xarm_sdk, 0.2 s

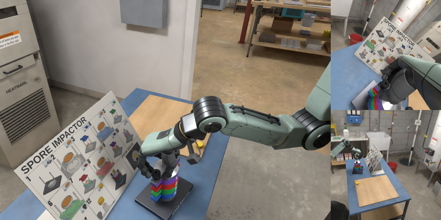R 240 487 962, 0 0 -100, 71 70 0, 29, tips 20 31 149, 30 79 149, 8 79 150, -14 48 80. Base. Camera -191 699 1520, 72 -39 -57, -46 -89 3
arm.set_servo_cartesian([240.2, 487.0, 962.4, -179.8, 0.2, 134.7])
arm.set_gripper_position(211)
arm.move_thumb(19.7, 31.4, 148.6)
arm.move_index(30.1, 78.8, 149.3)
arm.move_middle(7.8, 79.4, 149.5)
arm.move_ring(-13.5, 48.4, 79.6)
base.move(0.0, 0.0, 0.0)

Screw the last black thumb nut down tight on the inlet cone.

arm.set_servo_cartesian([241.1, 486.5, 962.8, -180.3, -0.2, 147.0])
arm.set_gripper_position(218)
arm.move_thumb(20.3, 31.7, 148.9)
arm.move_index(30.7, 79.4, 149.8)
arm.move_middle(7.8, 81.1, 149.4)
arm.move_ring(-13.5, 48.4, 79.7)
base.move(-0.1, 0.0, 0.0)
